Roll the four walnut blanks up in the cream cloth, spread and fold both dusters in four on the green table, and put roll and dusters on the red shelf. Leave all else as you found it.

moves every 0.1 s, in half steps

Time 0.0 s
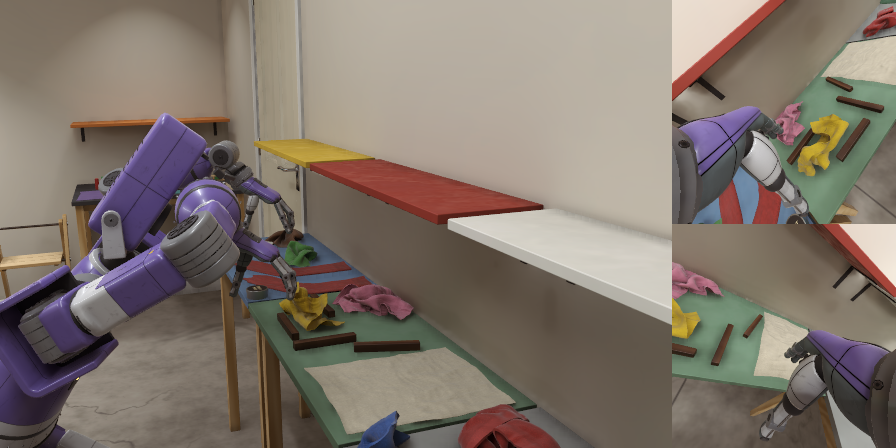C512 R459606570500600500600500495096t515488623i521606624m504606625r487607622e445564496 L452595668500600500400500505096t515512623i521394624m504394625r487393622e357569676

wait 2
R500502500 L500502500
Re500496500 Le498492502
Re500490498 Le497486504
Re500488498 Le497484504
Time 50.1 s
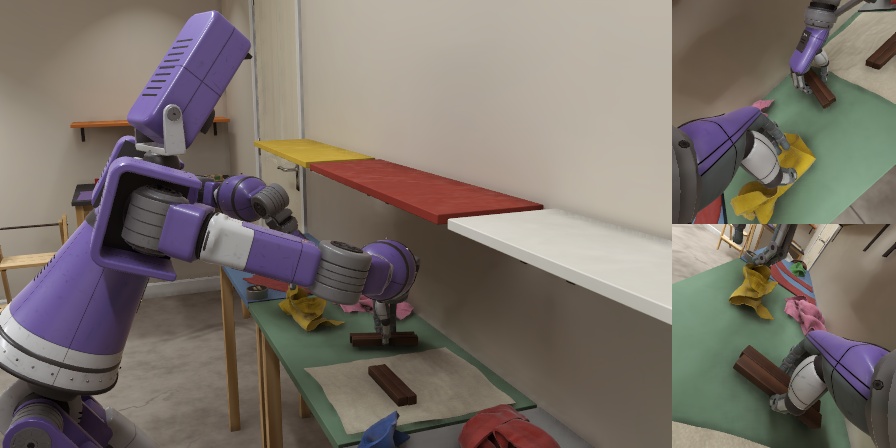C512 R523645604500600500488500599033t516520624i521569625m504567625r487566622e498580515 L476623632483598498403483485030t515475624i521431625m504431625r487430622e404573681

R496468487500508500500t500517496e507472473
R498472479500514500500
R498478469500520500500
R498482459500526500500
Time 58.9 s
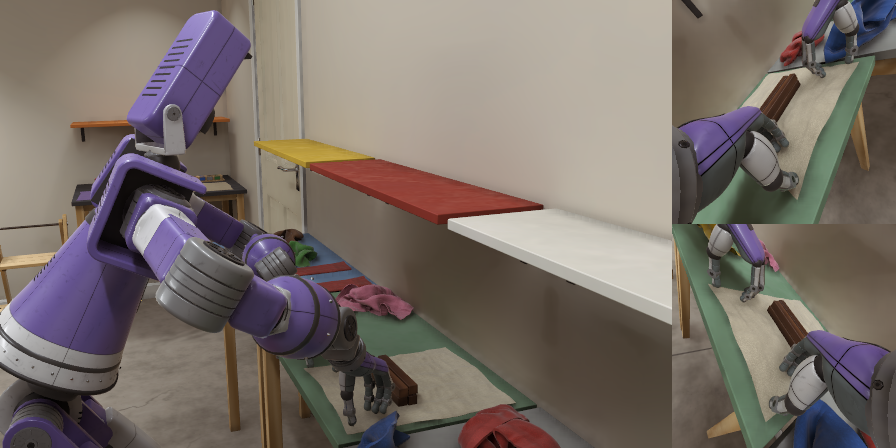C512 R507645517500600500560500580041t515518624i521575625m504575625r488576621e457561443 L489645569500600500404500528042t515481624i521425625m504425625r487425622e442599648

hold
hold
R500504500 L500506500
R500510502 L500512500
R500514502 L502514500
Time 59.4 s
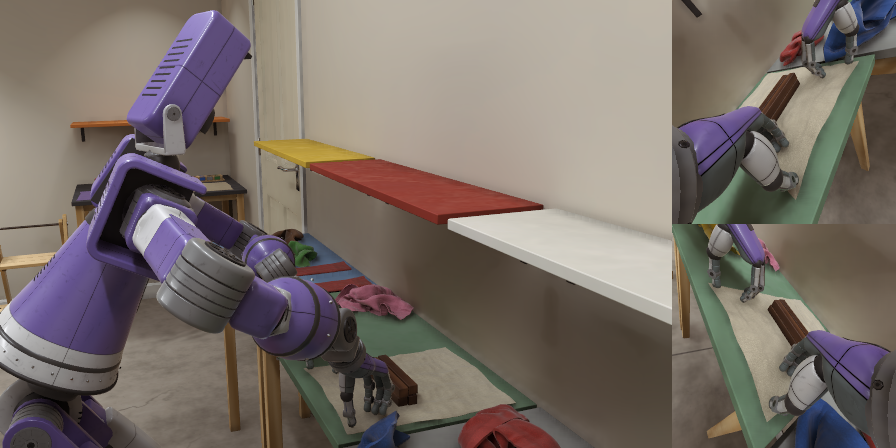C512 R507646517500600500560500580041t515518624i521575625m504575625r488576621e457562443 L489646569500600500404500528042t515481624i521425625m504425625r487425622e442600648

R500514500 L502512500
R500508500 L500508500
hold
hold
Rt500503500i500497500m500497500r500497500 Lt500497500i500503500m501503500r501504500
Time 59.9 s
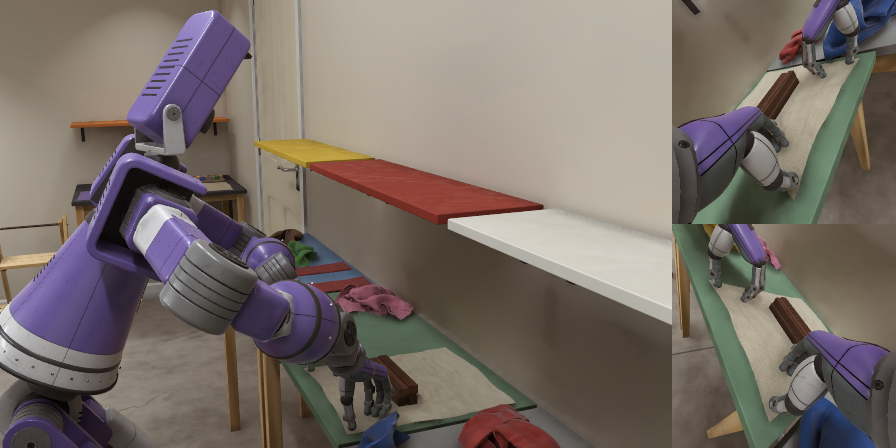C512 R507648517500600500560500580042t515518624i521575625m504575625r488576621e458562444 L489648569500600500404500528042t515481624i521425625m504425625r487425622e441601648

Rt500505500i500495500m500495500r500495500 L500502500t500495500i500505500m501505500r501506500
R502502502 L502502500m500505500
Rt500504500i500495500m500495500r500495500 Lt500496500i500505500m500505500r500506500
Rt500504500i500495500m500495500r500495500 Lt500496500i500505500m500505500r500506500
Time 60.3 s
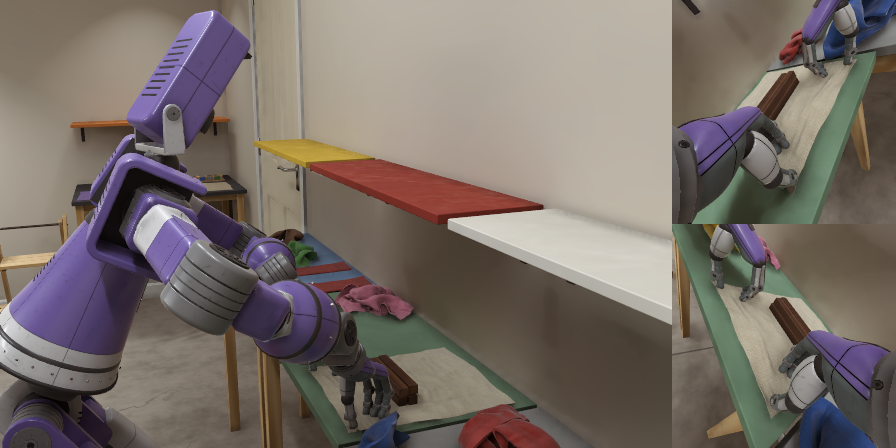C512 R507648518500600500560500580033t515522624i521570626m504570625r488570621e458562444 L490648569500600500404500528033t515477624i521428626m504430625r488431622e441601648

Rt500504500i500494500m500495500r500495500 Lt500496500i500505500m500505500r500506500
Rt500504500i500494500m500495500r500495500 Lt500496500i500506500m500505500r500506500
Rt500504500i500493500m500495500r500495500 Lt500496500i499507500m500505500r500506500
Rt500505500i500492499m500495500r500495500 Lt500495500i499507499m500505500r500506500
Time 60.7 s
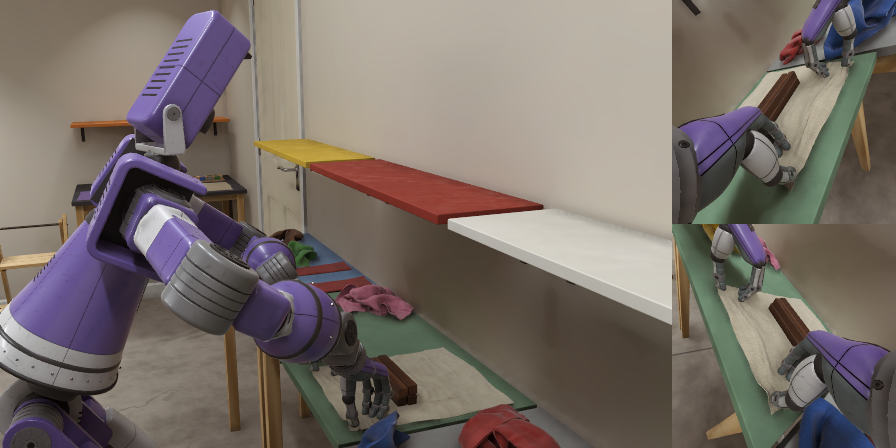C512 R507648518501600500560500580024t515526624i521566626m504564625r488564621e458562444 L490647569500600500404500528023t515472624i522432626m504436625r488439622e441601648

Rt500505500i500491499m500495500r500495500 Lt500495500i499509499m500505500r500506500
Rt500505500i500491499m500495500r500495500 Lt500495500i500508499m500505500r500506500
Rt500505500i500492499m500495500r500495500 Lt500495500m500505500r500506500
Rt500505500i500498499m500495500r500495500 Lt500495500i500507500m500505500r500506499
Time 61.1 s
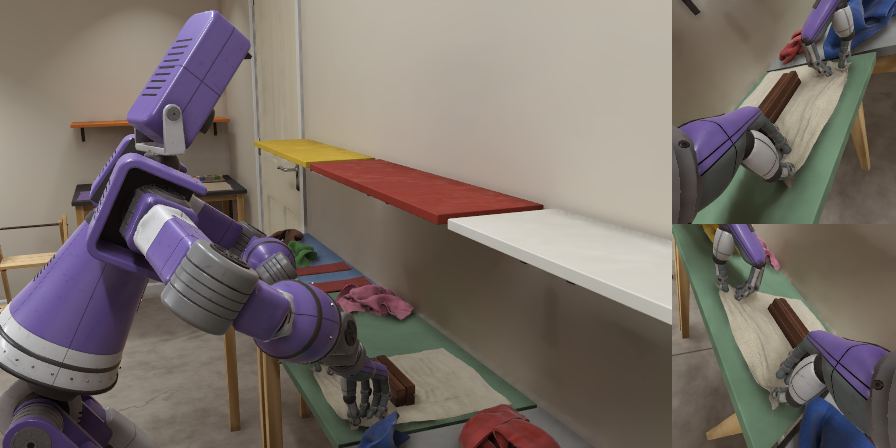C512 R507648518501600500560500580013t515531624i521560626m504558625r488558622e458562444 L490648569500600500404500528012t515467625i521439626m504442625r488445622e441601648

Rt500505500m500495500r500495500 Lt500495500i500505500m500505500r500506499
Rt500505500m500495500r500495500 Lt500495500i500506500m500505500r500505500
Rt500505500m500495500r500495500 Lt500494500i500507500m500505500
Rt500506500m500495500r500495500 Lt500494500i500506500m500505500
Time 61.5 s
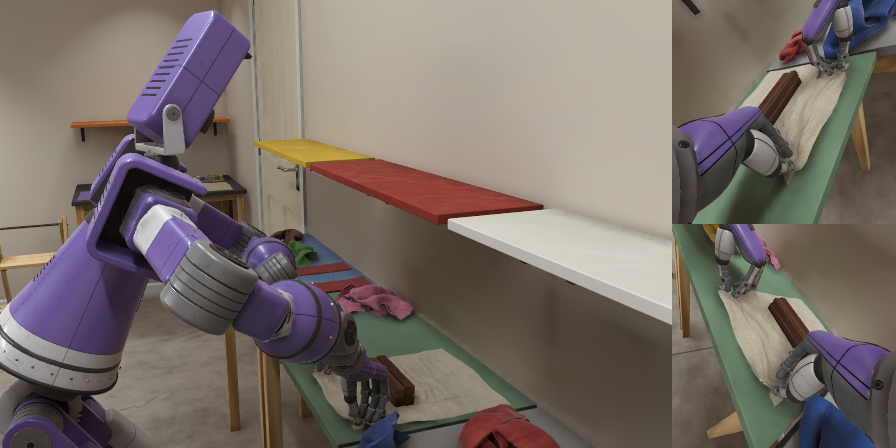C512 R507648518500600500560500580003t515537625i521559625m504551626r488552622e458562444 L490647569500600500404500528000t515462625i521446626m504449626r488453622e441601648

Rt500506500m500495500r500495500 Lt500493499i500507498m500505499
Rt500506500 Lt500492499i500506498m500504499
Rt500506499 Lt501492497i500504498
Rr500501500 Lt502479492i499510496m501506497
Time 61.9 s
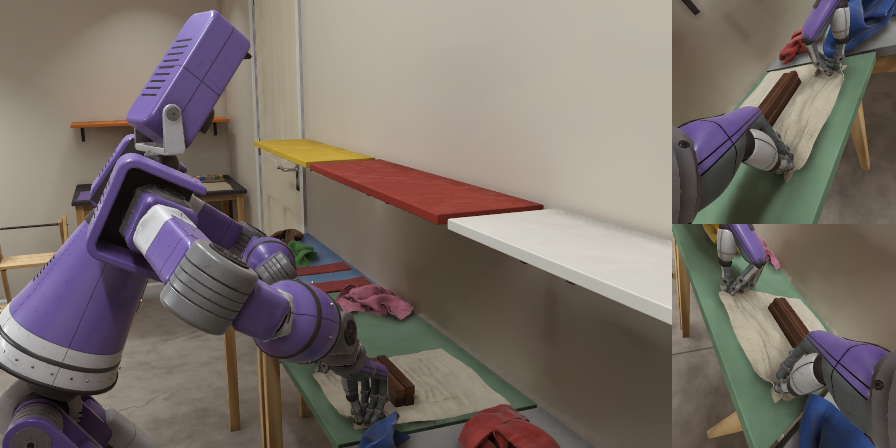C512 R507648518500600500560500580000t515542625i521559625m504547626r488547622e458562444 L490647569500600500404500528000t514460626i521452625m504451626r488453622e441601648

Rt501513495i499493498m500496497r500501500 Lt504468485i497516492m501510494
Rt502523489i499487495m501493495 Lt504465483i497517491m501511494
Rt503529484i499484493m501490494r500499500
Rt503525486 Lm502509495
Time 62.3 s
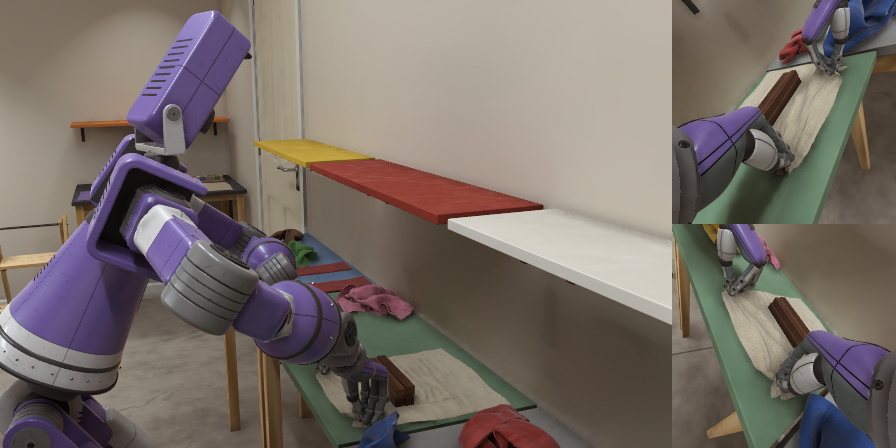C512 R507648518500600500560500580000t516550622i522557625m505544623r488548622e458562444 L490648569500600500404500528000t513454624i522452625m503453625r488453622e441601648

L502502500t506471485i497518491
R504500503m500495497 L504502499
R503500505 L505502497
R503502505 L505502497
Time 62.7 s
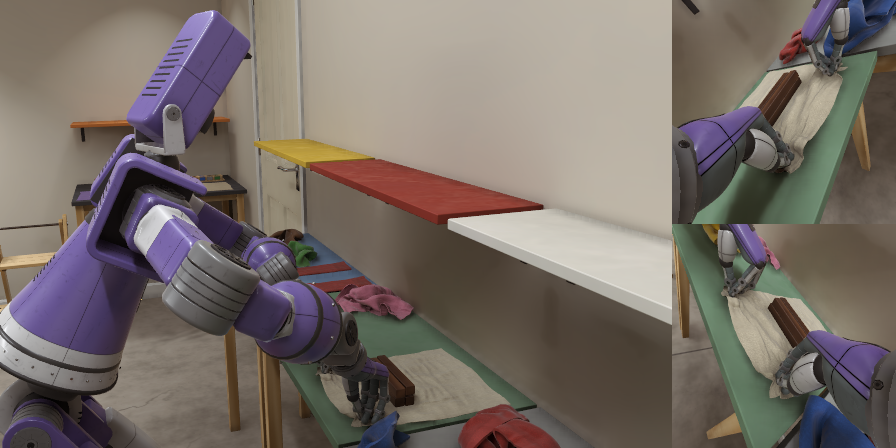C512 R507648518500600500560500580000t517551622i522558625m506541622r488547622e459563444 L490648569500600500404500528000t513454624i522451625m504452625r488453622e442601647

R503502505 L504502499
R504500503m499498499 L506502499
R504500503 L506502499
R504502503m500498499 L507502497
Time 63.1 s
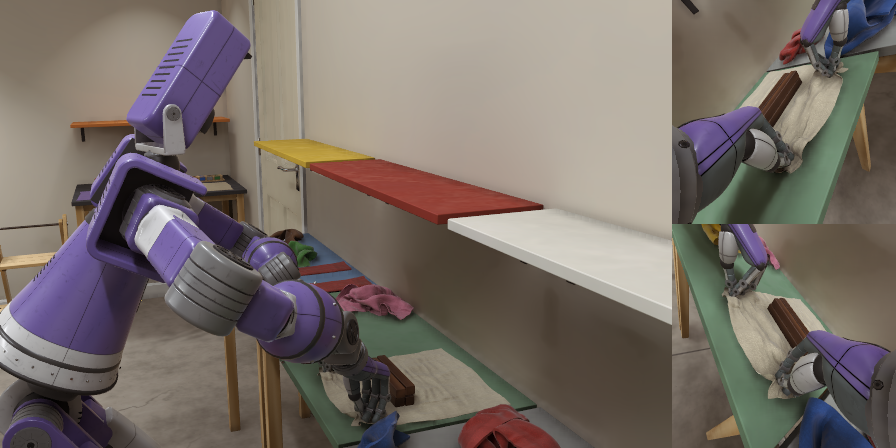C512 R508648519500600500560500580000t515552621i522558625m505540621r488547622e459563444 L491648568500600500404500528000t513454624i522451625m504452625r488453622e442600647

R503502505
R503500505 L506502499
R504500503
L504502499
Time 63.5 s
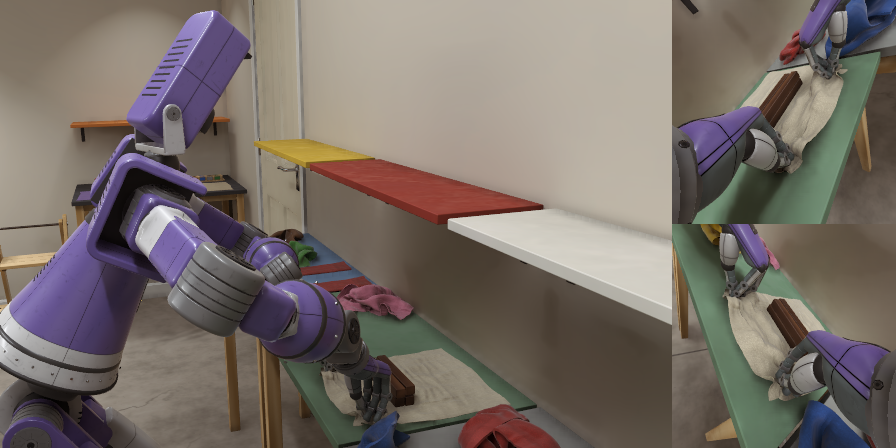C512 R508648520500600500560500580000t515553621i522558625m505540621r488547622e460563445 L492648568500600500404500528000t513454624i522451625m504452625r488453622e443600647

R502502500
hold
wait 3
R500498500 L502500500
R500494500 L502496500e506492503
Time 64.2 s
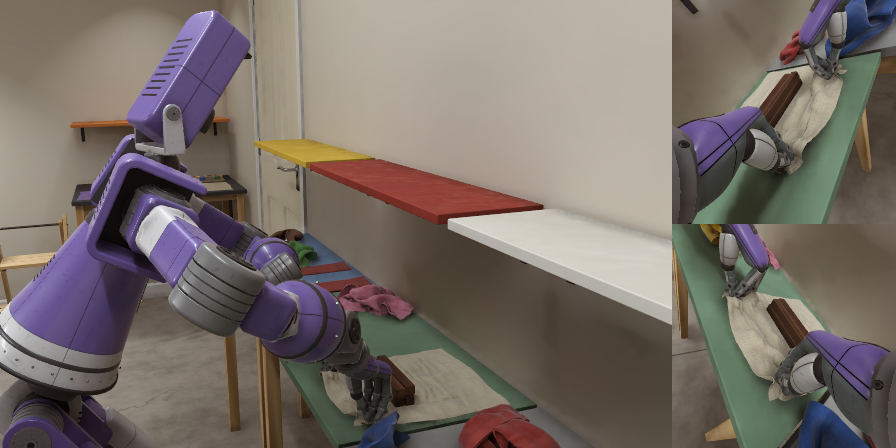C512 R508648520500600500560500580000t515553621i522558625m505540621r488547622e460563445 L492648568500600500404500528000t513454624i522451625m504452625r488453622e443600646

R502488500 L502490500
R502486500 L502486500
R502484502 L502484500
R502484502t503520489m500502500r500504500 L502484500
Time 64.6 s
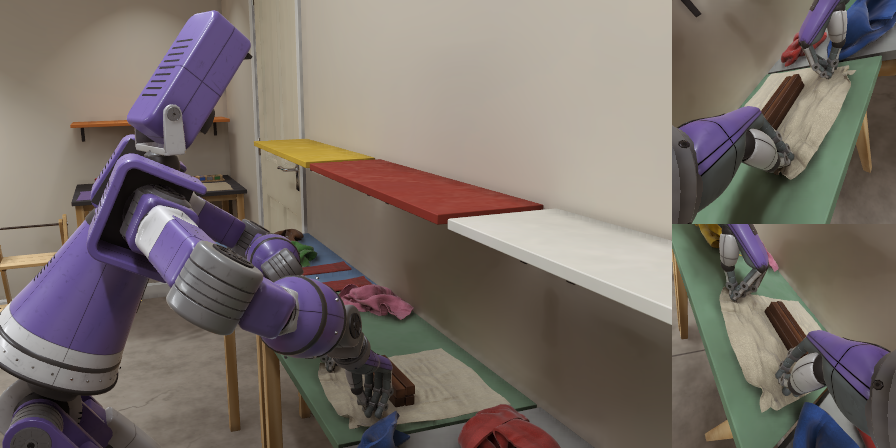C512 R509645520500600500560500580000t515553621i522558625m505540621r488547622e459563444 L492646568500600500404500528000t513454624i522451625m504452625r488453622e444599647

R502488500 L502486500
R500492498 L502490500
R500496500t503516491i498485494m500502501
Rt501507495i498490497m500504502
